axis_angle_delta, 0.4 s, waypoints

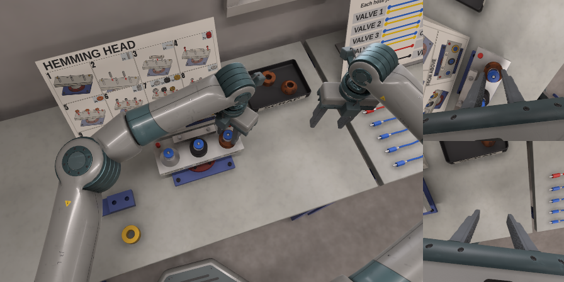R 519 -498 184, 0 0 -100, -27 -96 0, 66. L 563 -229 149, 0 0 -100, -79 -61 0, 38. Base. Camera 233 -95 959, 37 -9 -93, -24 -97 0

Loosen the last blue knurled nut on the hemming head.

right position: 0.0 -0.1 0.0; rotation: -0.61 0.05 -0.79 0.2
left position: 0.0 0.0 0.0; rotation: 0.00 -0.01 -1.00 55.4
base: 0.0 0.0 0.0
